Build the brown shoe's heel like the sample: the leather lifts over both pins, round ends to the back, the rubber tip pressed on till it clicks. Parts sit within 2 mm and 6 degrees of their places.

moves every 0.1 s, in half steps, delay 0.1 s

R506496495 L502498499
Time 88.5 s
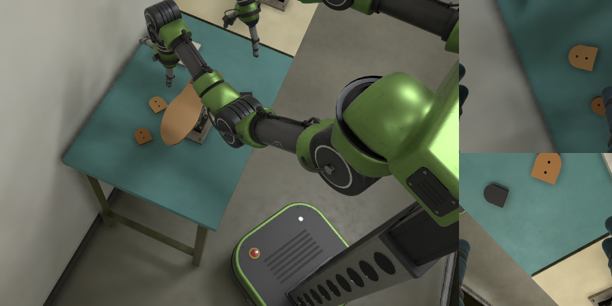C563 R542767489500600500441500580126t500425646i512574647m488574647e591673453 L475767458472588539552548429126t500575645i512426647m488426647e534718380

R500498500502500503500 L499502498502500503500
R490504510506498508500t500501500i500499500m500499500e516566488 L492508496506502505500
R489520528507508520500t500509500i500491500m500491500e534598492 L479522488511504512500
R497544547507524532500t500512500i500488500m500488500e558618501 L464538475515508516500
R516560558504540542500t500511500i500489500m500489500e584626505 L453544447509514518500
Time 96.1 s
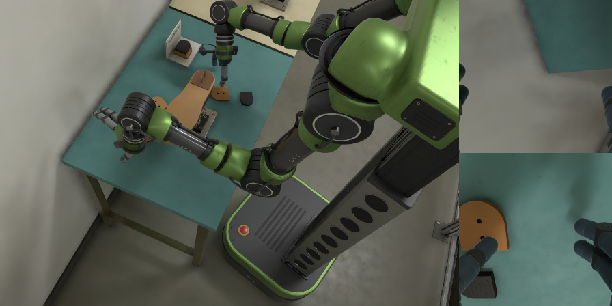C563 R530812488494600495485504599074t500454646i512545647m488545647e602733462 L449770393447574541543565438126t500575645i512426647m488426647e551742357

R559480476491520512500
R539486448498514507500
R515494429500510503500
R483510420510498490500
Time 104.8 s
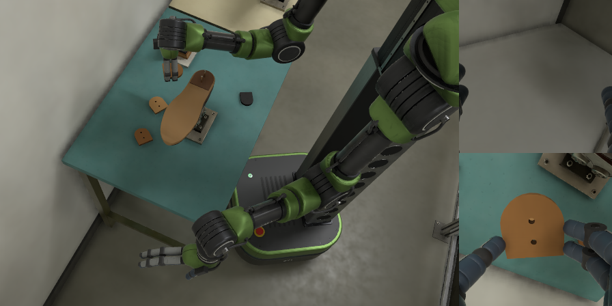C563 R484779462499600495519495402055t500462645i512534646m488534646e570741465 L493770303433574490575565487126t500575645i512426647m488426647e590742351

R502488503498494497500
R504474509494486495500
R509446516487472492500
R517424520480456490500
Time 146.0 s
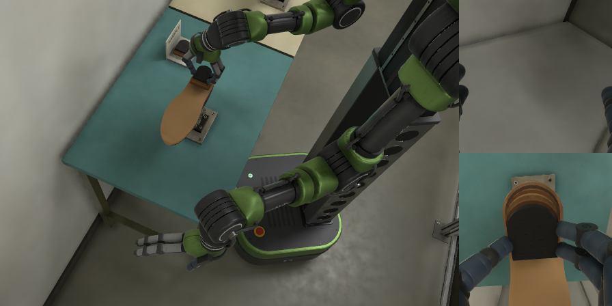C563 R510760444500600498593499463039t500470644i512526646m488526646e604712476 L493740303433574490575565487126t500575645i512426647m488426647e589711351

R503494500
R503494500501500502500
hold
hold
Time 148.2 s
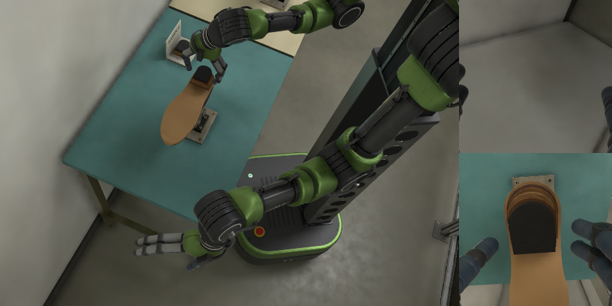C563 R511755445500600498593499463076t500452645i512546647m488546647e604712476 L493740303433574490575565487126t500575645i512426647m488426647e589711351

R516420531487504492500
R528428541484504492500
R548442541491502494500i500501500
R566458531501498502500
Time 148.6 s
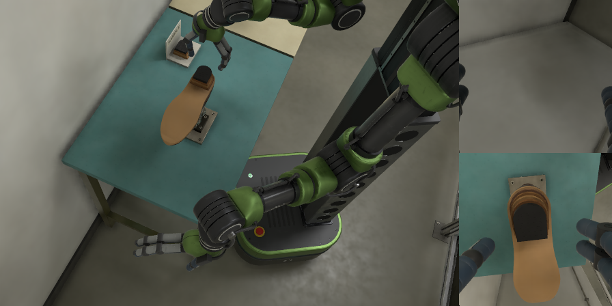C563 R514743450504599490592493462079t500451645i512547647m488548646e607712475 L493740303433574490575565487126t500575645i512426647m488426647e590711351

R581470512511498504500
R580478497515498506500
R566484491512498506500
R544490492508498504500
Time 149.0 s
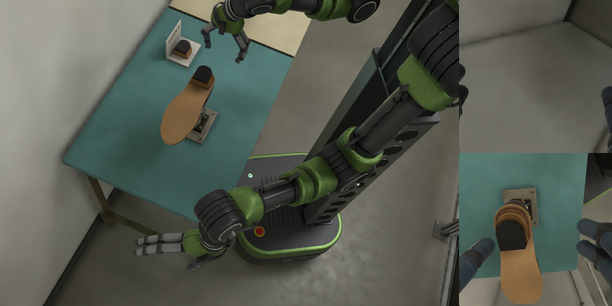C563 R527738451500600497593498463079t500451645i512548647m488548646e617709482 L493740303433574490574565487126t500575645i512426647m488426647e590711351

hold
hold
hold
hold
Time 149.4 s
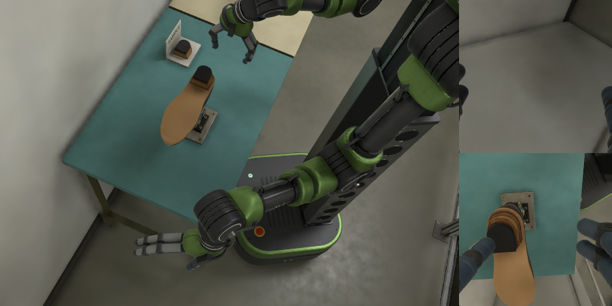C563 R529738450500600498593499463079t500451645i512548647m488548646e618708485 L493740303433574490575565487126t500575645i512426647m488426647e589711351

hold
hold
hold
hold
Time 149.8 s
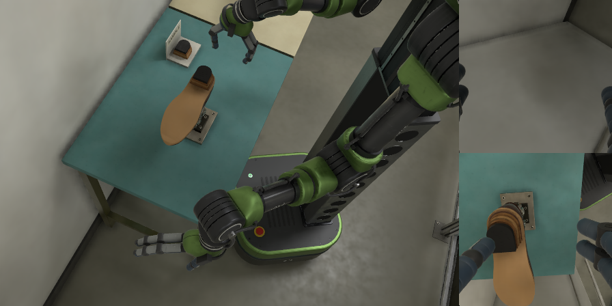C563 R530738450500600498593499463079t500451645i512548647m488548646e618708485 L493740303433574490575565487126t500575645i512426647m488426647e589711351

hold
hold
hold
hold
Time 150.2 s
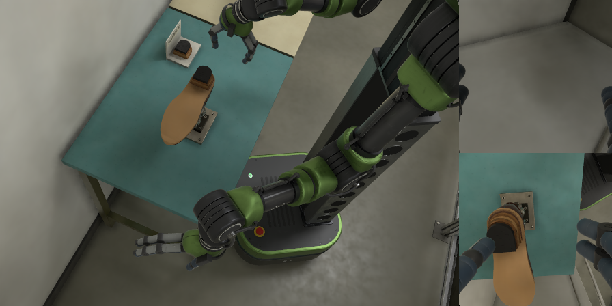C563 R529738450500600498593499463079t500451645i512548647m488548646e618708485 L493740303433574490575565487126t500575645i512426647m488426647e589711351

hold
hold
hold
hold
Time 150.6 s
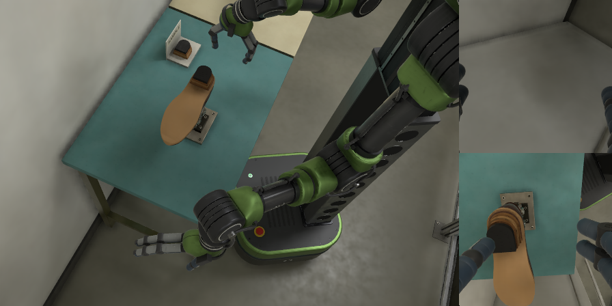C563 R529738450500600498593499463079t500451645i512548647m488548646e618708485 L493740303433574490575565487126t500575645i512426647m488426647e589711351

done
